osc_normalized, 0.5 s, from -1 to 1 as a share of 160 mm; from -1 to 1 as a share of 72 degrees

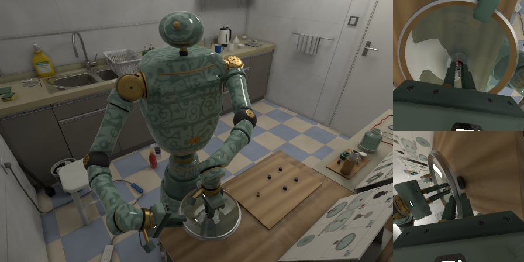R 473 -217 81, 9 85 -51, -2 -51 -86, 15. L 482 -109 72, 0 0 -100, -100 0 0, 15. Base. Camera 916 -378 771, -74 37 -56, 46 89 -1

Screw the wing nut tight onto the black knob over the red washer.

[0.000, 0.000, 0.000, 0.000, 0.000, 0.000, 0.99, 0.003, 0.003, -0.001, 0.000, 0.008, -0.781, 0.99, 0.000, 0.000, 0.000]
